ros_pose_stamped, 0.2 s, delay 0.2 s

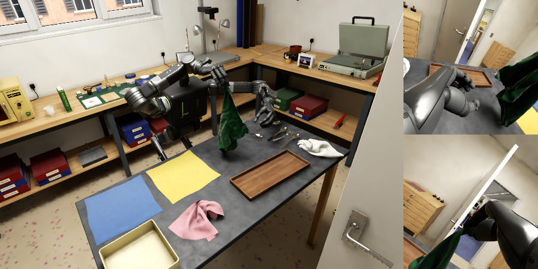R 539 -66 419, 69 12 -71, 70 12 70, 0, tips 13 44 125, 22 49 125, 5 51 125, -12 48 122, -28 49 109. L 566 136 158, -5 -90 -43, -99 9 -8, 27, tips 15 -26 124, 21 -67 125, 4 -68 125, -13 -68 122, -28 -69 110. Base. Camera 1319 -738 823, -70 46 -54, 59 80 -8
right_pose: {position: {x: 0.5394, y: -0.0658, z: 0.4192}, orientation: {x: 0.597, y: 0.706, z: 0.292, w: 0.244}}
right_gripper: {position: 0.0000}
right_thumb: {thumb_x: 0.0133, thumb_y: 0.0436, thumb_z: 0.1246}
right_index: {index_x: 0.0218, index_y: 0.0494, index_z: 0.1254}
right_middle: {middle_x: 0.0052, middle_y: 0.0505, middle_z: 0.1253}
right_ring: {ring_x: -0.0124, ring_y: 0.0475, ring_z: 0.1220}
right_little: {little_x: -0.0279, little_y: 0.0494, little_z: 0.1090}
left_pose: {position: {x: 0.5663, y: 0.1364, z: 0.1583}, orientation: {x: 0.555, y: -0.638, z: 0.384, w: 0.371}}
left_gripper: {position: 0.0268}
left_thumb: {thumb_x: 0.0150, thumb_y: -0.0257, thumb_z: 0.1241}
left_index: {index_x: 0.0208, index_y: -0.0674, index_z: 0.1252}
left_middle: {middle_x: 0.0040, middle_y: -0.0678, middle_z: 0.1251}
left_ring: {ring_x: -0.0125, ring_y: -0.0676, ring_z: 0.1216}
left_little: {little_x: -0.0275, little_y: -0.0693, little_z: 0.1096}
base: {forward: 0.0000, left: 0.0000, turn_left: 0.000}

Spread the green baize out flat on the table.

right_pose: {position: {x: 0.5394, y: -0.0657, z: 0.4193}, orientation: {x: 0.597, y: 0.706, z: 0.293, w: 0.244}}
right_thumb: {thumb_x: 0.0192, thumb_y: 0.0790, thumb_z: 0.1058}
right_index: {index_x: 0.0186, index_y: 0.0289, index_z: 0.1148}
right_middle: {middle_x: 0.0050, middle_y: 0.0402, middle_z: 0.1199}
right_little: {little_x: -0.0277, little_y: 0.0500, little_z: 0.1090}
left_pose: {position: {x: 0.5812, y: 0.1186, z: 0.1650}, orientation: {x: 0.537, y: -0.643, z: 0.375, w: 0.397}}
left_gripper: {position: 0.0336}
left_thumb: {thumb_x: 0.0150, thumb_y: -0.0227, thumb_z: 0.1241}
left_index: {index_x: 0.0208, index_y: -0.0714, index_z: 0.1252}
left_middle: {middle_x: 0.0040, middle_y: -0.0718, middle_z: 0.1251}
left_ring: {ring_x: -0.0125, ring_y: -0.0716, ring_z: 0.1216}
left_little: {little_x: -0.0275, little_y: -0.0743, little_z: 0.1096}
